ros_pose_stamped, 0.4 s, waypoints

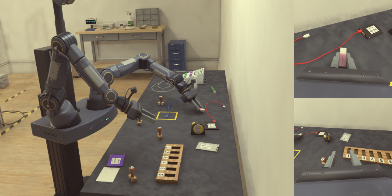R 584 -85 160, 70 47 -53, 56 -83 0, 44. L 605 426 32, 71 -9 -70, -13 -99 0, 21. Base. Camera 1287 -1220 733, -51 79 -33, 85 52 -6
right_pose: {position: {x: 0.5840, y: -0.0848, z: 0.1598}, orientation: {x: -0.836, y: -0.257, z: -0.464, w: 0.140}}
right_gripper: {position: 0.0437}
left_pose: {position: {x: 0.6046, y: 0.4256, z: 0.0318}, orientation: {x: 0.919, y: -0.060, z: 0.388, w: 0.023}}
left_gripper: {position: 0.0209}
base: {forward: 0.0000, left: 0.0000, turn_left: 0.000}

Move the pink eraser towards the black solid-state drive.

right_pose: {position: {x: 0.5841, y: -0.0849, z: 0.1595}, orientation: {x: -0.836, y: -0.257, z: -0.464, w: 0.140}}
left_pose: {position: {x: 0.6055, y: 0.4101, z: 0.0359}, orientation: {x: 0.919, y: 0.070, z: 0.386, w: -0.032}}
left_gripper: {position: 0.0150}
base: {forward: 0.0004, left: 0.0006, turn_left: 0.001}
